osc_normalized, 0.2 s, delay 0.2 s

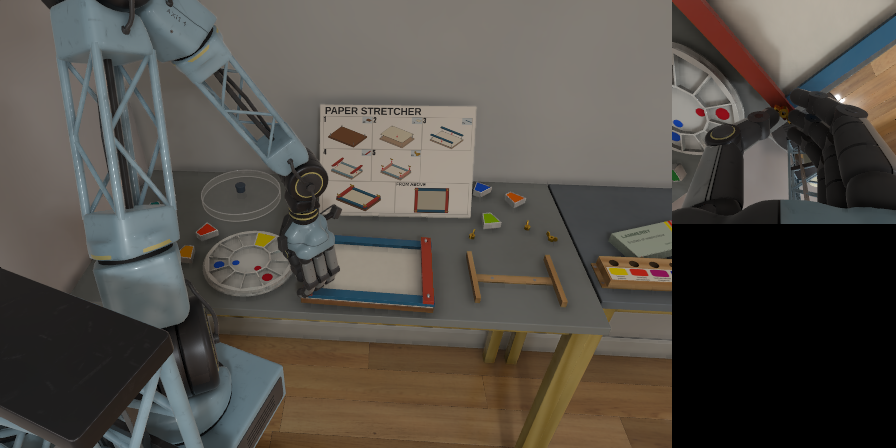R 468 -12 69, 1 1 -100, -41 -91 -1, 11, tips 0 -18 176, 30 16 178, 0 16 178, -30 16 178. Base. Camera -247 -398 864, 72 32 -62, 40 -92 0

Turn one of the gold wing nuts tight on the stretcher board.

[0.000, -0.001, 0.072, -0.001, 0.001, 0.316, 0.88, 0.000, 0.000, 0.000, 0.000, 0.000, 0.000, 0.000, 0.000, 0.000, 0.000, 0.000, 0.000, 0.000, 0.000, 0.000]
